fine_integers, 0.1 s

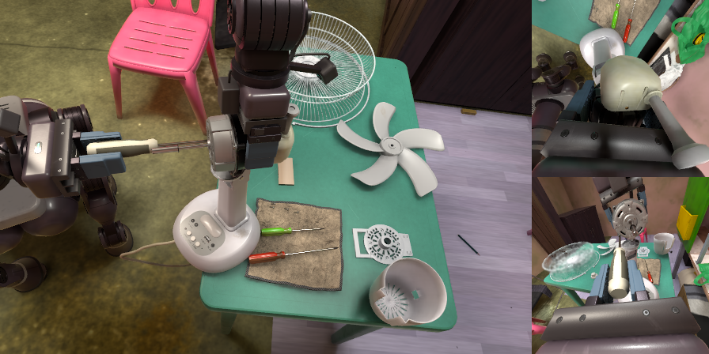R 461 333 1023, 22 97 -5, 98 -22 2, 25. L 531 515 1053, 20 -12 -97, 96 -19 21, 74. Camera 788 368 1447, -42 30 -86, 43 90 10
46132,33300,102287,-14009,-11445,-13585,2494,53149,51460,105341,22702,18431,1158,7436

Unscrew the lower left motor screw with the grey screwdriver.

45854,33324,102330,-15503,-7187,-9887,0,53136,51308,105532,22600,18404,903,6500
